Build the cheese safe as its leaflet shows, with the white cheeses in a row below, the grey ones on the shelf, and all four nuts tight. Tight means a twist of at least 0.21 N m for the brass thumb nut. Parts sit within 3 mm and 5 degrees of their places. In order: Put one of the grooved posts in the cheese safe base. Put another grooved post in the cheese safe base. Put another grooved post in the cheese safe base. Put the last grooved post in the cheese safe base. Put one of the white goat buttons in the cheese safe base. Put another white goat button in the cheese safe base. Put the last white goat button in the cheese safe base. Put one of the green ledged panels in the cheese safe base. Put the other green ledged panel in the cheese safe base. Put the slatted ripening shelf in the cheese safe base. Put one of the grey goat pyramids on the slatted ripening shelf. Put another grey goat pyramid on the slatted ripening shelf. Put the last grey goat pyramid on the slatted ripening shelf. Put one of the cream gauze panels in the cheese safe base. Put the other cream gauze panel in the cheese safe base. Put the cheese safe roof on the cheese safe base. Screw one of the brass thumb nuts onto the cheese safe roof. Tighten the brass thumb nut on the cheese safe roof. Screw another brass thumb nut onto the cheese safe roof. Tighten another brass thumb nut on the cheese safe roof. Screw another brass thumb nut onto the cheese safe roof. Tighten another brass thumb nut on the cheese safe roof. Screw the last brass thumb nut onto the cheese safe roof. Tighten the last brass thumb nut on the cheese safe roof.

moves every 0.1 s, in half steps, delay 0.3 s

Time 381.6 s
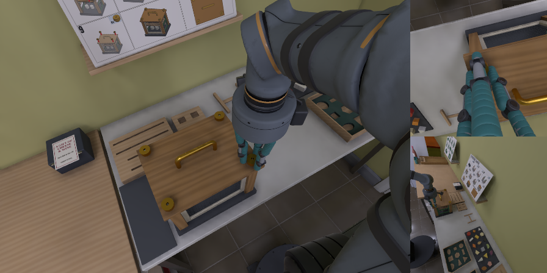C555 R518613314500600500439500420026e535523260

R496500498500562500500
hold
hold
hold
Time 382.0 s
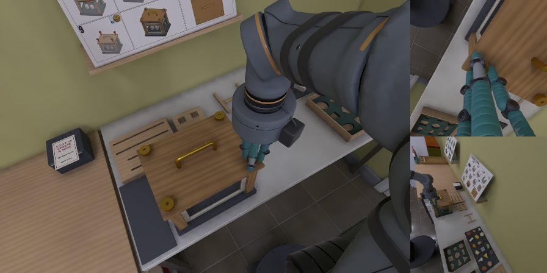C555 R518613314500600500401500484026e534523260

R499500498500500500500
hold
hold
hold
R500500500500500500500
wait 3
R500500500500500500514
R500500500500500500509
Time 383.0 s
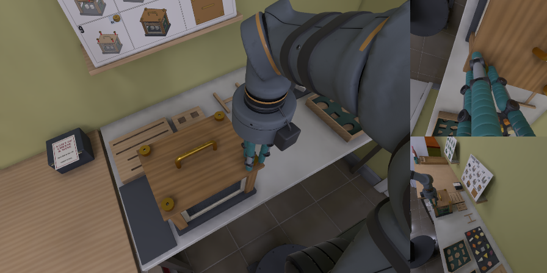C555 R518613314500600500400500495026e534523260

hold
hold
R500500500500488500500
R497500499500444500500
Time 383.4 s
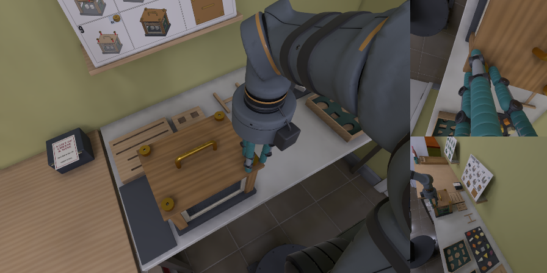C555 R518613314500600500400500495035e534523260

R497500499500404500500
R499500498498386501500
R500500500498382501500
R500500500500384500500
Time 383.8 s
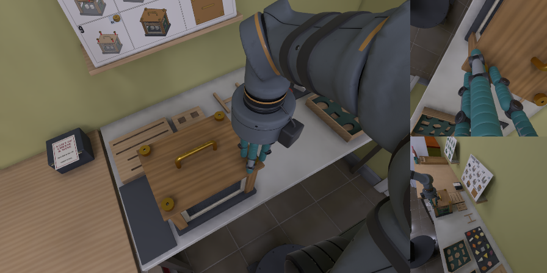C555 R517613314500600500405500468035e534523260

R500500500501384502500
R500500500499384503500
R501500502498382501500
R500500500498382501500
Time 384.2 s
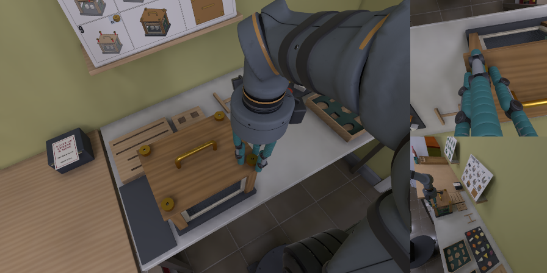C555 R517613314501600500464500407035e535523260

R500500500498384501500
R500500500499384503500
R500500500501382502500e499500498
R500500500500382500500
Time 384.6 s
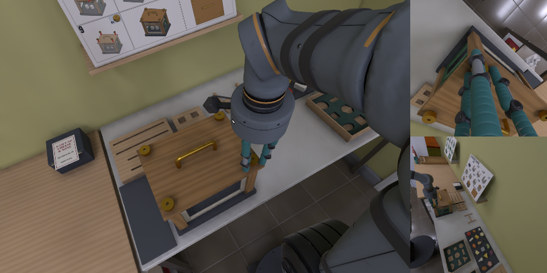C555 R517613314500600500548500412035e536522261

R499500498500382500500
R501500502498384501500
R501500502498384501500
R502500499498382501500
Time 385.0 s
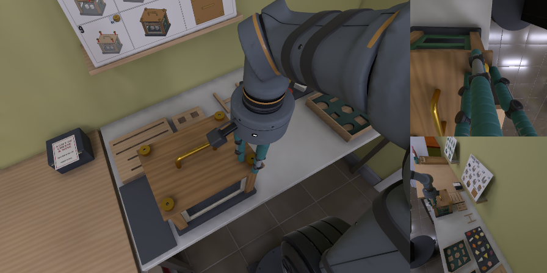C555 R517613314500600500598500481035e537522261

R501500497498382501500
R500500500498384501500
R501500502498384501500
R501500502498384501500e508502505
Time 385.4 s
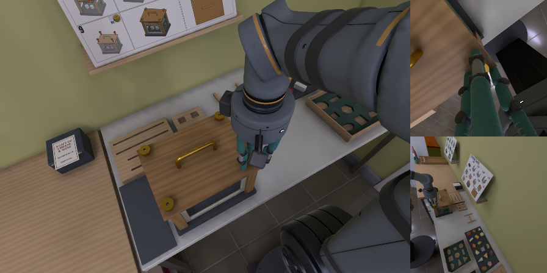C555 R517613314500600500577500564035e539522261

R500500500499384503500
R499500498499382503500
R500500500500382500500
R501500502500384500500
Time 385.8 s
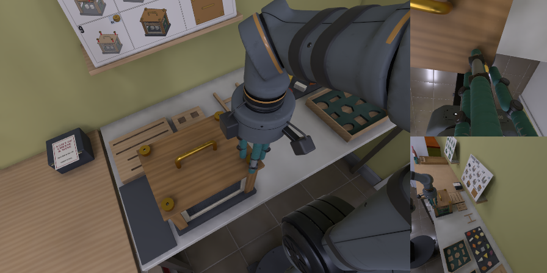C555 R517613314500600500501500600035e541523263

R500500500498384501500
R500500500498384501500e517500511
R501500502498394501500
R500500500500436500500
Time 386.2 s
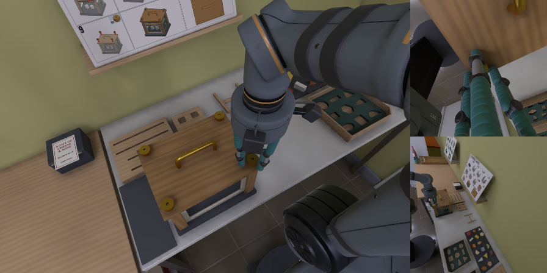C555 R517613314500600500424500565035e545523264

hold
hold
R500500500500502500465
R500500500500506500500
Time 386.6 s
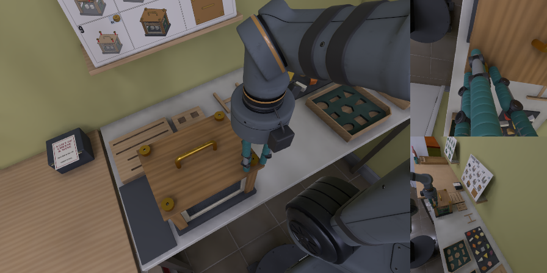C555 R517613314501600500400501509035e548523267

R500500500500516500500
R500500500500534500500
R498500501500554500500
R498500501500578500500
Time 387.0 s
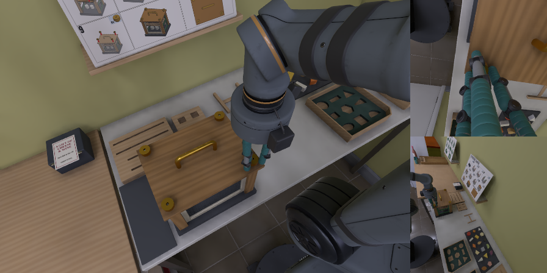C555 R517613314501600500401501513028e548523266

R498500501500598500500
R498500501502608499500
R498500501502608499500e477498486
R498500501502608499500
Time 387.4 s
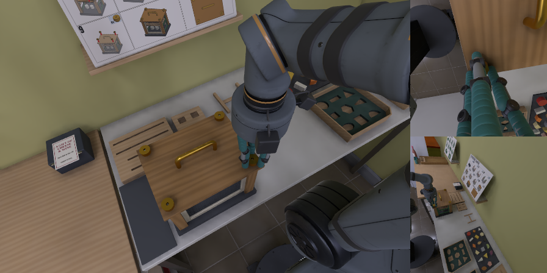C555 R518613314500600499417500556026e546523266

R498500501502610499500
R498500501499608498500
R498500501499608498500
R498500501501608497500
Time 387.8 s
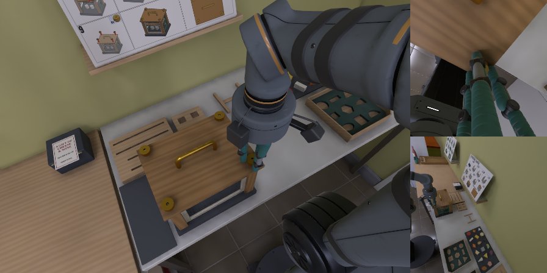C555 R517613314500600500484500599026e542523263

R498500501502608499500
R500500500502610499500
R500500500502608499500
R500500500501608497500
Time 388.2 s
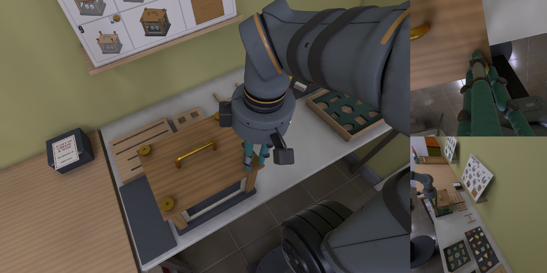C555 R517613314500600500561500580026e540523262

R500500500499608498500
R499500498500608500500
R499500498502610499500
R499500498501610497500
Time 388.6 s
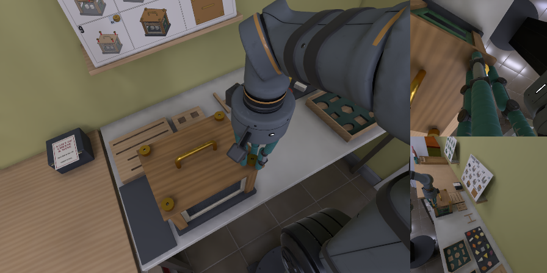C555 R517613314500600500599500511026e538522261

R499500498501608497500
R499500498499608498500
R499500498500610500500
R499500498501610497500
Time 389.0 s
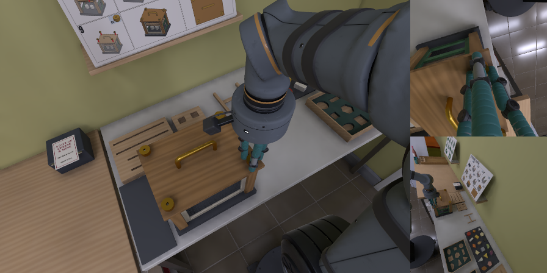C555 R517613314500600500576500435026e537522261

R498500497501608497500
R496500498499608498500
R496500498500610500500
R496500498500610500500
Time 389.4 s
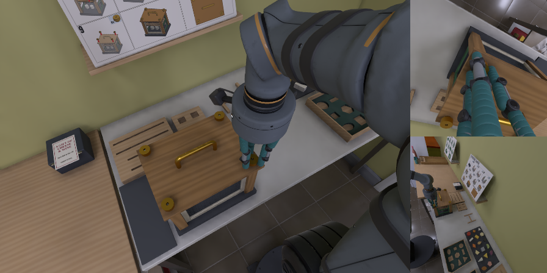C555 R518613314500600500505500400026e536523261

R496500498499608498500
R496500498499608498500
R496500498499602498500
R496500498499564498500
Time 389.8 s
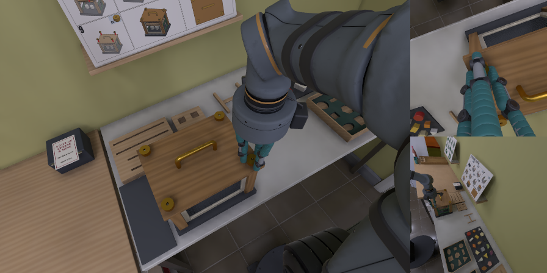C555 R518613314500600500431500428026e535523260

hold
R496500501500502500500
hold
hold
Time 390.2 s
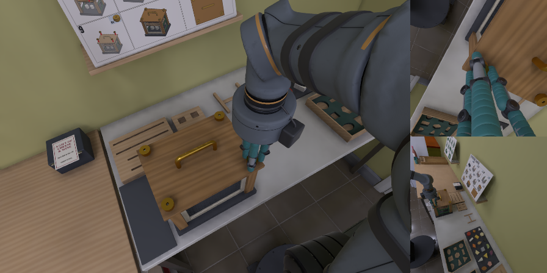C555 R518613314500600500402500478026e535523260

R498500501500500500500
hold
hold
hold
R500500500500500500500
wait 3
R500500500500500500514
R500500500500500500509
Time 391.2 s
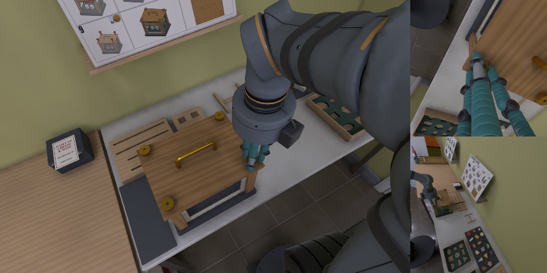C555 R518613314500600500402500479026e535523260

hold
hold
hold
R498500501500470500500
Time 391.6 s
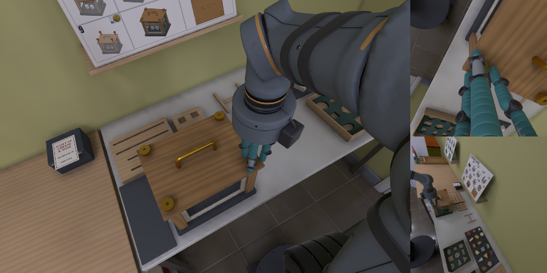C555 R518613314500600500402500479035e535523260

R497500499500426500500
R497500499498400501500
R499500498498392501500
R500500500499392503500
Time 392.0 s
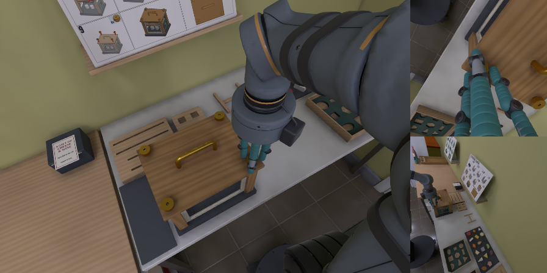C555 R518613314500600500407500464035e535523260

R500500500501392502500
R500500500500392500500
R500500500498392501500
R500500500498392501500
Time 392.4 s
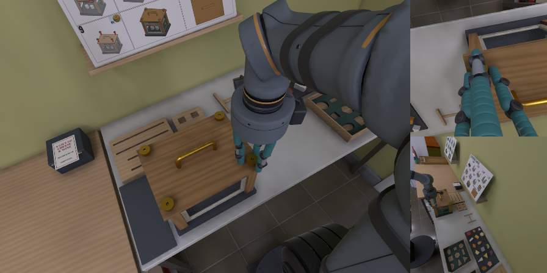C555 R517613314500600500461500408035e536523261

R501500502499392503500
R500500500499392503500
R500500500500392500500
R500500500500392500500e500500500
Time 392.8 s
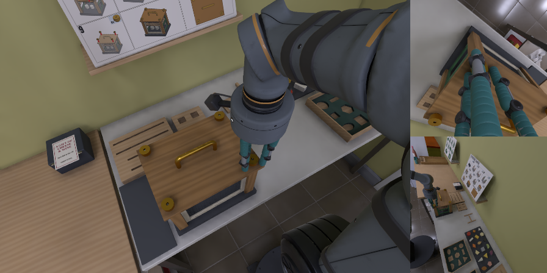C555 R517613314500600500540500408035e537522261

R500500500498392501500
R500500500498420501500
R501500502500462500500
R500500500
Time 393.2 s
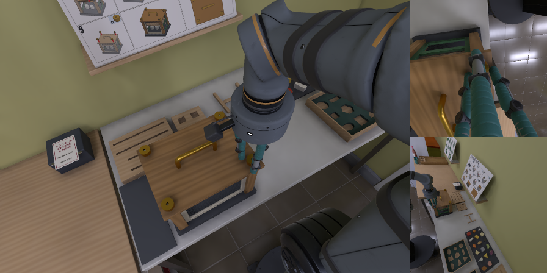C555 R517613314500600500594500465035e538522261

hold
R500500500500502500466
R501500502500506500500
R500500500500512500500
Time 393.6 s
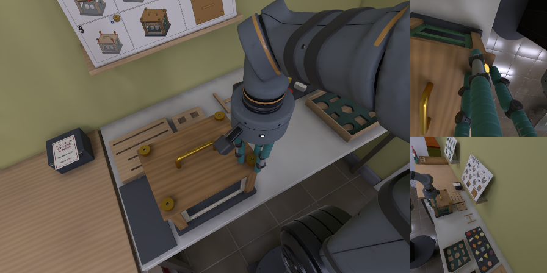C555 R517613314500600500600500492035e538522262

R499500498500526500500
R497500499500544500500
R497500499500562500500
R497500499500576500500
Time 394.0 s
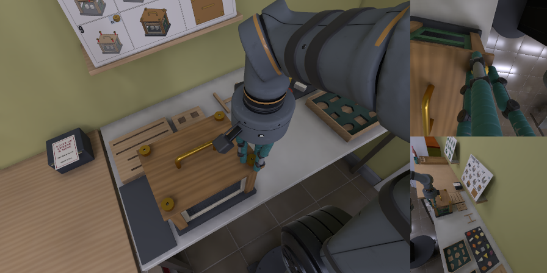C555 R518613314501600500599499485027e538522262

R497500499500584500500
R497500499500586500500
R497500499500586500500
R497500499502586499500
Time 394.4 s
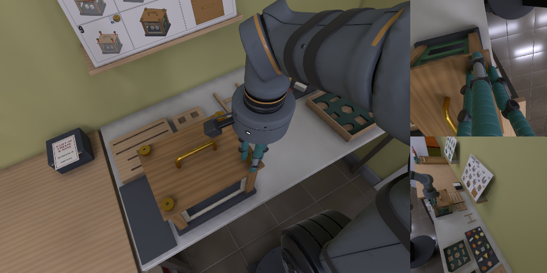C555 R518613314500600500581500441026e538522261

R497500499502584499500
R497500499499584498500
R497500499499584498500
R497500499499586498500
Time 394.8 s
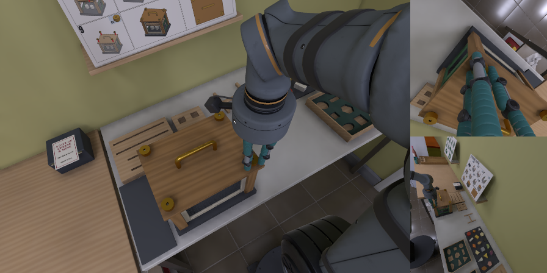C555 R518613314500600500530500404026e537522261

R497500499500566500500
R498500501500532500500
hold
hold
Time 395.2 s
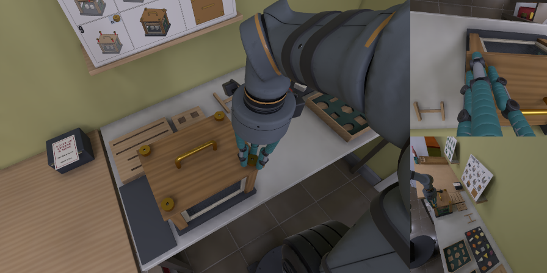C555 R518613314500600500470500404026e536522261

R498500501500502500535
hold
hold
hold
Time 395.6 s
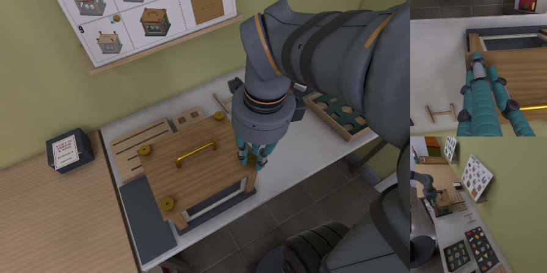C555 R518613314500600500464500407026e536523261

hold
hold
hold
hold
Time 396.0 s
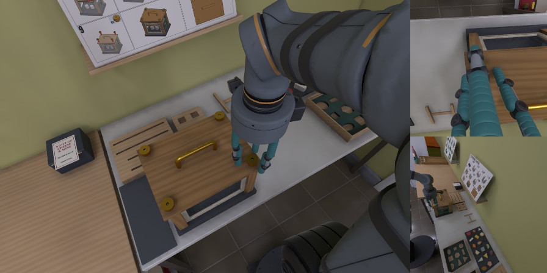C555 R517613314500600500463500407053e536523261

R500498500
R500494500
R500486500
R502468499
R501452497
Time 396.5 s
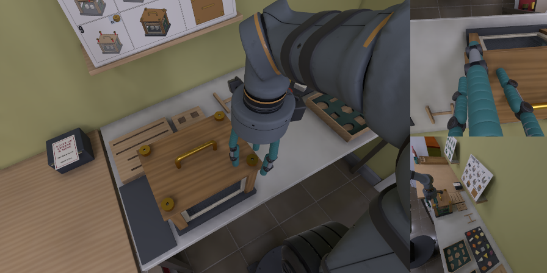C555 R517613314500600500463500407061e536523261

R502440496
R504432495
R507430496
R507438496
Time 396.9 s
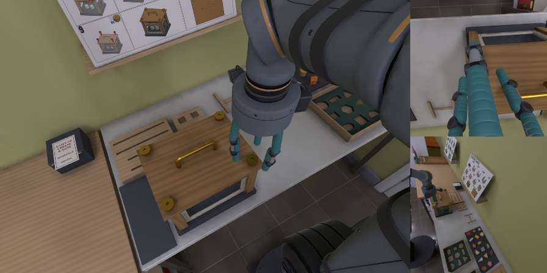C555 R517605314500600500463500407061e537522259

R504454495
R502470496
hold
hold
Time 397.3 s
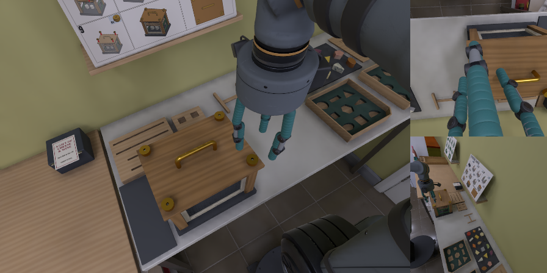C555 R519591313500600501463500407061e538523257

R500500500
hold
hold
hold
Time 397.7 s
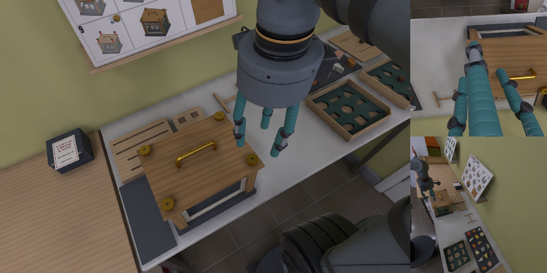C555 R519588312500600500463500407061e539523257

hold
hold
hold
hold
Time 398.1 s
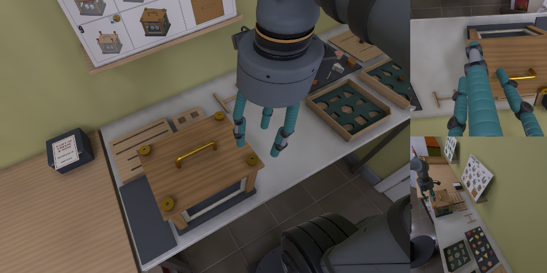C555 R519588312500600500463500407061e538523257

hold
hold
hold
hold
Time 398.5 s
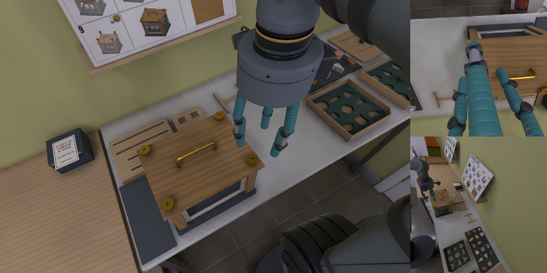C555 R519588312500600500463500407061e538523257

done
